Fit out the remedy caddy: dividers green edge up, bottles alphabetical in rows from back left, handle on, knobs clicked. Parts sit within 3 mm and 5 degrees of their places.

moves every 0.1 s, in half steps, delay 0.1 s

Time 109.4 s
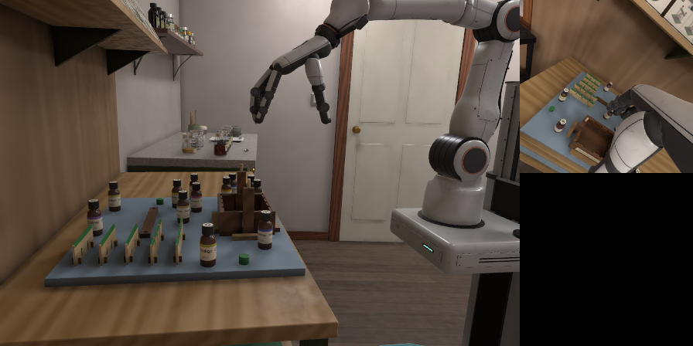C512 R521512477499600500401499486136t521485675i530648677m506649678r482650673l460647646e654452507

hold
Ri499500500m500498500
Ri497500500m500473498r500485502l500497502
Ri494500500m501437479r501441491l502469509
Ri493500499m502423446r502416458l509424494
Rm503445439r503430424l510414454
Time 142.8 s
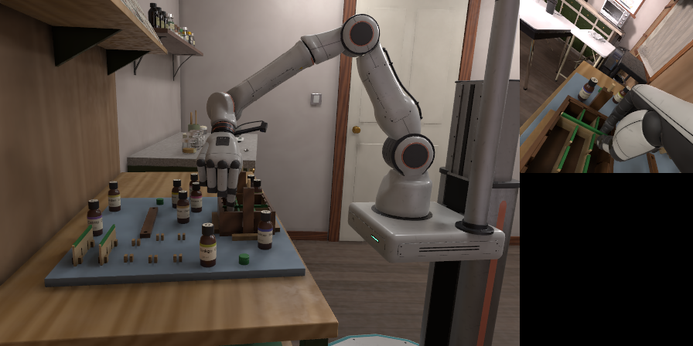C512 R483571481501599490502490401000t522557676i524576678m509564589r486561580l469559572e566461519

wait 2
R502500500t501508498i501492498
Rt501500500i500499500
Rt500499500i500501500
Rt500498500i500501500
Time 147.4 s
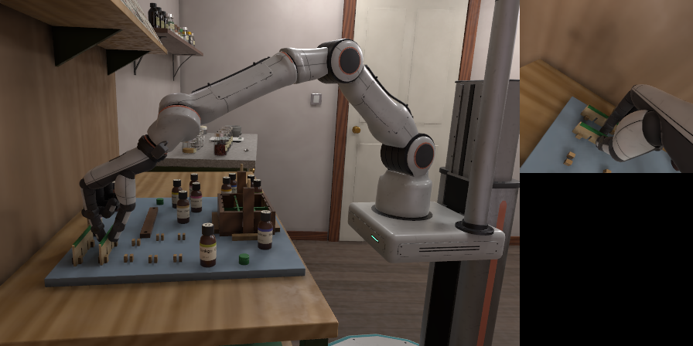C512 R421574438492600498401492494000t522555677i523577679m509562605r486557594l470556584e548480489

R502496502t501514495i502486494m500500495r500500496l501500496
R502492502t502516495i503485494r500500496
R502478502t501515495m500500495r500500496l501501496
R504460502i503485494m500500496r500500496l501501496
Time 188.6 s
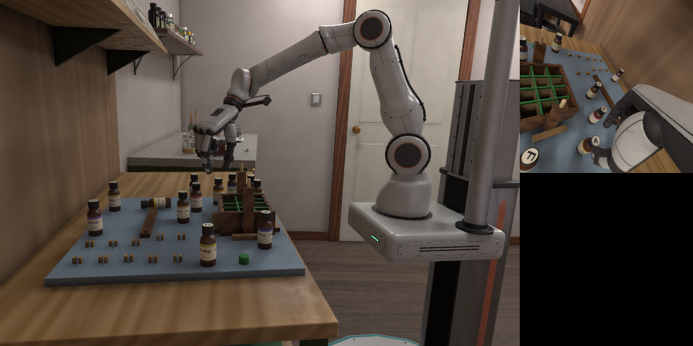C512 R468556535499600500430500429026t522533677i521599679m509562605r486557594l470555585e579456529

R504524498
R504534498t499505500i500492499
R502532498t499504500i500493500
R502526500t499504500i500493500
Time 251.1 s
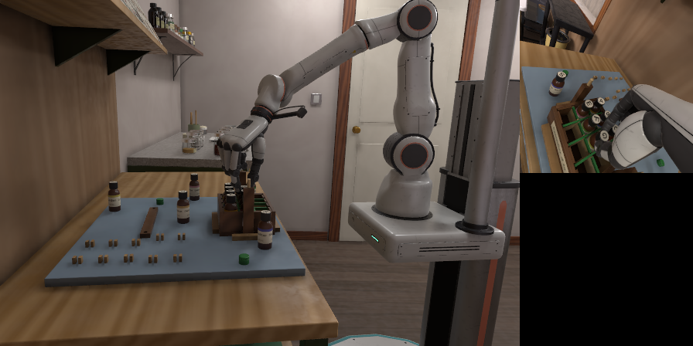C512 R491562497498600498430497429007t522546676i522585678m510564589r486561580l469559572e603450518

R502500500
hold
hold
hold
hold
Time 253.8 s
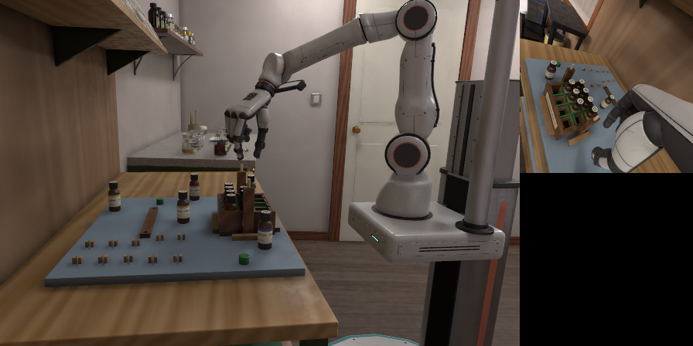C512 R493546535498600499430497429027t522533676i522600678m509562605r486558593l470556584e603450521

R506562578
R504546546
R503524522
hold
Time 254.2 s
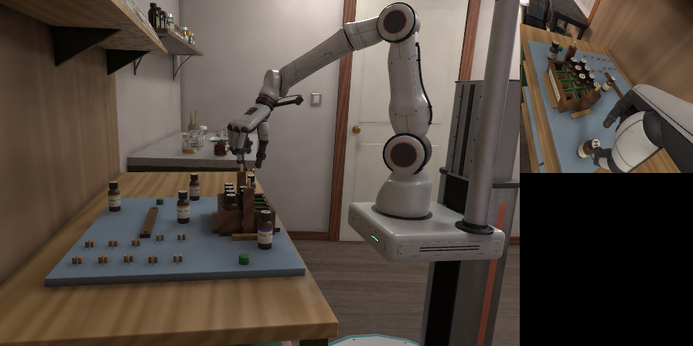C512 R494556547499600499430499429027t522533676i522600678m509562605r486557594l470556584e595451526

hold
hold
R502514498502500500500t500502500i500496500
R502530498t500504500i500494500
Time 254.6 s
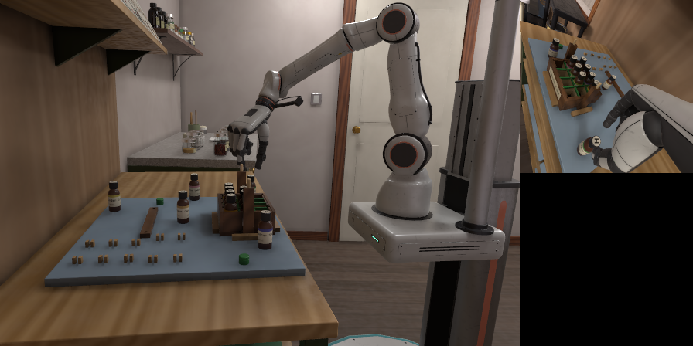C512 R494557547499600500430500429026t522533676i522599678m509562605r486557594l470556584e595451526

R500536500i500494499
R500532502t500504500i500494499
R502522500t500503500i500495500
R502514500t499503500
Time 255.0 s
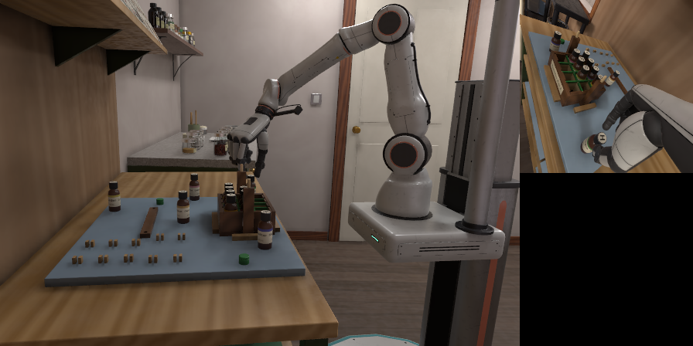C512 R494564547500600500430500429018t522538676i522592678m509562605r486557594l470556584e592452527

Rt499504500i500496500
Rt499504500i500495500
Rt500504500i500495500
Rt500504500i500495500
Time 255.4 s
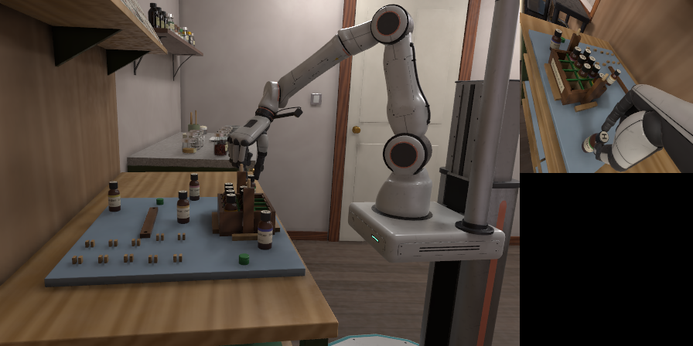C512 R494565547500600500430500429011t521542676i522587678m509562605r486557594l470556584e592452528

Rt500504500i500494500
Rt500503499i500496499
R502498498t501509497i502490496m500500497r500501497l500500497
R502494498t502516495i503485494m500499495r500500496l501500496
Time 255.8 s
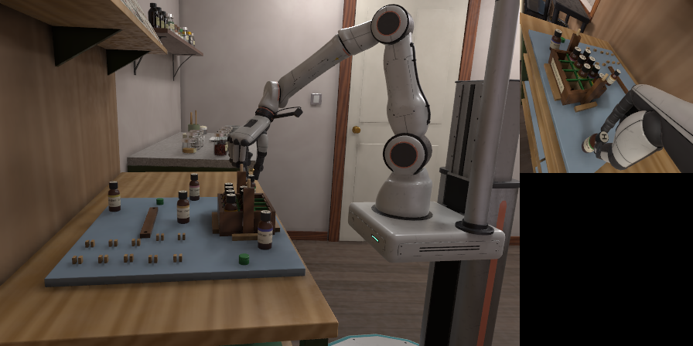C512 R494565547500600500430500429009t521543676i522584678m509562605r486557593l470556584e592452527

R500478500t502518495i503484494m500500495r500500496l501501496
R500456500m500500495r500500496l501501496
R502424494m500500496r500500496
R501400486m500500496r500500496l500501497
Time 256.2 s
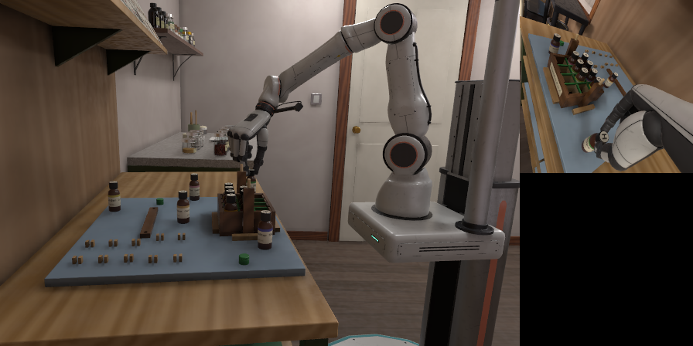C512 R494555546499600500430500429008t521544676i523583678m509562598r486557587l470557579e596451525

R496386460m500500496r500501496l500501497
R491384429i502485495m500500496r500501496l500501497
R489390399m500500496r499501496l500501497
R488402381m500500496r499501497l500501497
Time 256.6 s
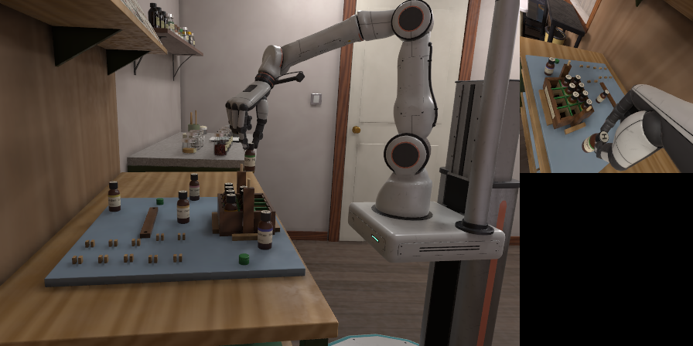C512 R492531532499600501430500429008t521544676i523583678m509562593r486558583l470558575e606450519

R488436379
R487472387m500501497r500502498l500501498
R490520415
R495558446
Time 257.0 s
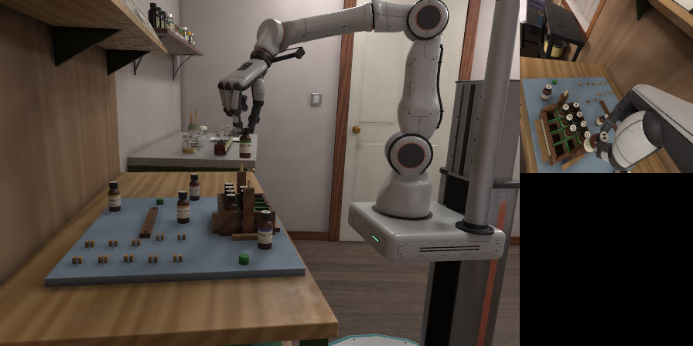C512 R490524509500600501430501429008t521544676i523584678m509564589r486560580l469560572e610450517

R497592476
R500604494
R502586502
R502558504
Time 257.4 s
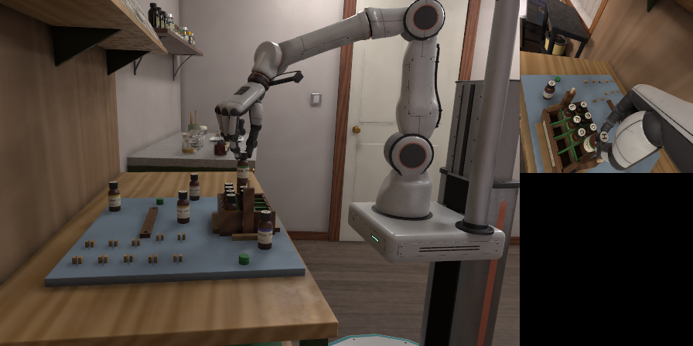C512 R489543506500600500430500429008t521544676i523583678m509564589r486560580l469560572e607450518

R502528504
hold
hold
hold
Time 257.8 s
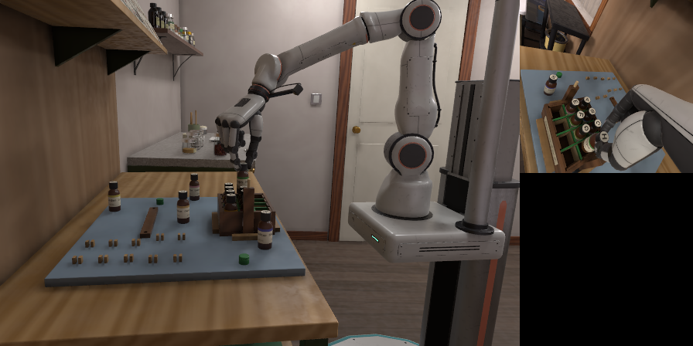C512 R489547506499600500430500429008t521544676i523583678m509564589r486560580l469560572e606450518

R500506502
R500514502502500500500t503517495r499501499
R502522502
R502526500
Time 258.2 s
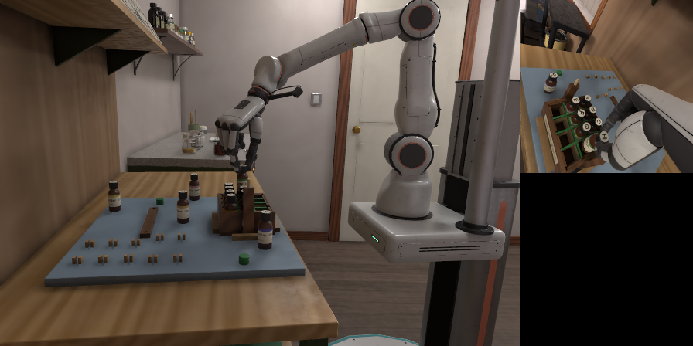C512 R489550506500600501430500429008t521544676i523584678m509564589r485561579l469560572e605450518

R502534500
R500540500
R502540502
R502534502
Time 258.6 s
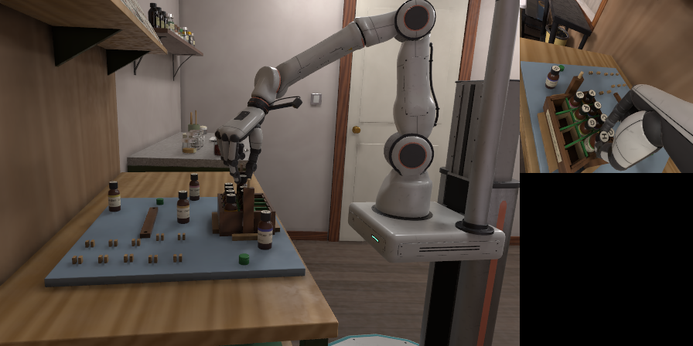C512 R489558506500600501430501429008t521544676i523584678m509564589r485561579l469560572e601450519

R502522500
R502512500
hold
hold
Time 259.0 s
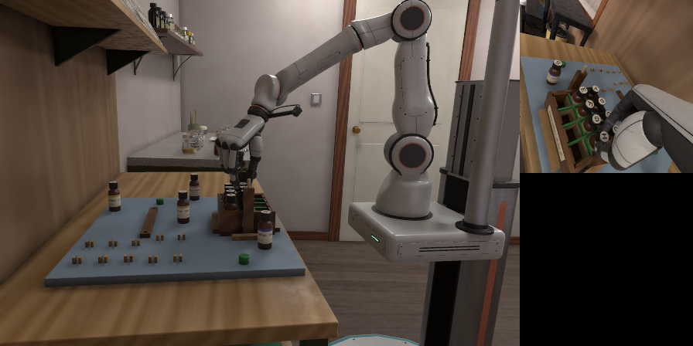C512 R489562506499600501430500429008t521544676i523584678m509564589r485561579l469560572e600450519

hold
R500502500t502508498i501492498
Rt500499500i500499500
Ri500501500
Rt500499500i500502500
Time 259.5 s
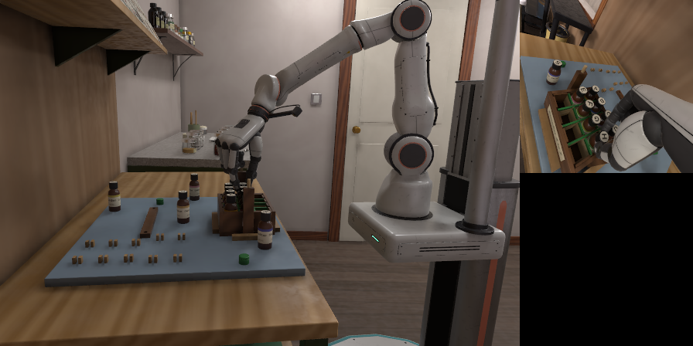C512 R489562506499600501430500429010t521542676i523585678m509564589r485561579l469560572e600450519

R502498502t500499500i500502500
R502492502t500498500i500503500
R500478500t500491500i499511500m500499506r500498505l501498505
R500462500t500490500i499512500
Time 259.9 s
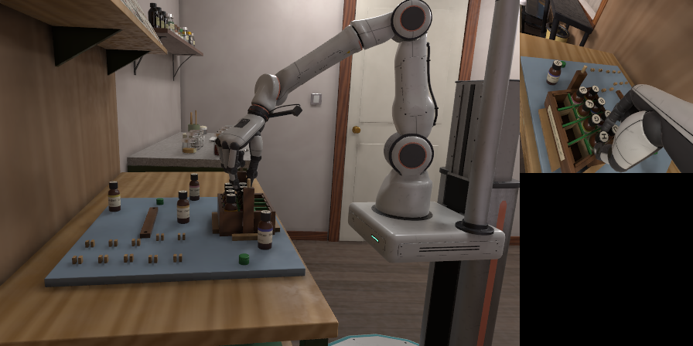C512 R489560506499600501430500429016t521539676i523590678m509563590r485560580l469559573e601450519

R502436500t500494500i499510500m500499511r501496506l501497508
R500418500r500499507l500499505
R490424502500504500500m499501505r500499506l500500504
R474448503500508498500m499500503r500500506l501500502
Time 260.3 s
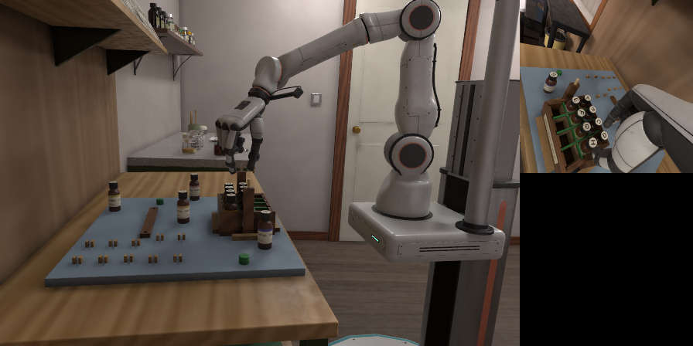C512 R488545506499600501429500430027t521533676i522600678m509562601r486557589l469557581e606450518

R446472505500518498500m500500503r500500503l501500502
R418492506500526500500m500500503r500500503l501500502
R395500509500534502500m500500503l500500502
R383500510500538502500l500499502
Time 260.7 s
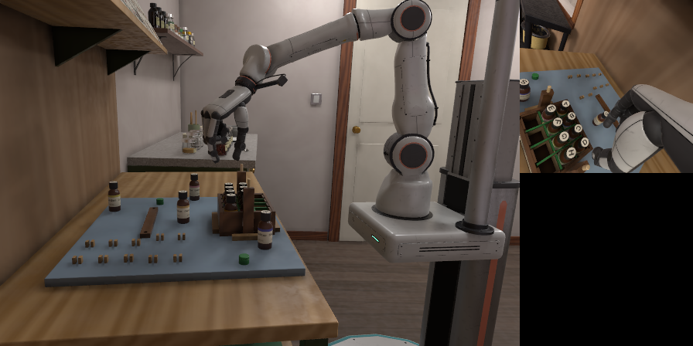C512 R472542508500600501417501444027t521533676i522600678m509562604r486557593l469557583e595451519

R379498510500538502500
R375498510500540504500l501499501
R379498508500540506500
R377498510502540506500
